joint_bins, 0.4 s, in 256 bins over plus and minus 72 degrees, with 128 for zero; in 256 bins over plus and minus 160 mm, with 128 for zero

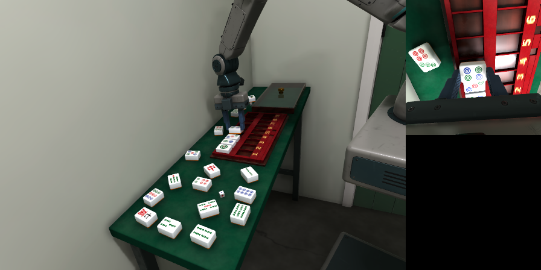R joints -20 48 -15 99 20 41 66, 561 87 51, -10 2 -99, -95 -29 9, 45. Torso joints 540. Camera 53 693 421, 68 -59 -44, -70 -70 -14

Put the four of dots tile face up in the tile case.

128 129 128 128 128 125 128 84 128
